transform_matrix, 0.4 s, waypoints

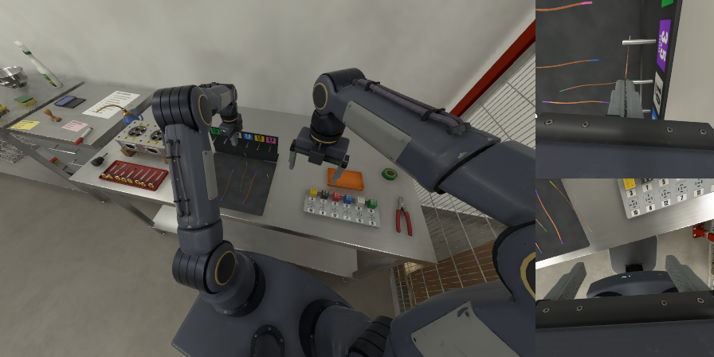R 374 49 1159, 0 0 -100, 0 -100 0, 110. L 536 427 991, 0 0 -100, 100 6 0, 1. Camera 40 33 1546, 54 25 -80, 42 -91 0
right matrix: 1.000 0.000 -0.001 0.374 0.000 -1.000 -0.002 0.049 -0.001 0.002 -1.000 1.159; gripper: 0.110
left matrix: -0.061 0.998 -0.003 0.536 0.998 0.061 -0.003 0.427 -0.002 -0.003 -1.000 0.991; gripper: 0.001

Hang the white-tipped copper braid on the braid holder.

right matrix: 1.000 0.000 -0.001 0.374 0.000 -1.000 -0.001 0.049 -0.001 0.001 -1.000 1.159
left matrix: -0.060 0.998 0.002 0.544 0.998 0.060 -0.001 0.429 -0.001 0.002 -1.000 0.987; gripper: 0.004
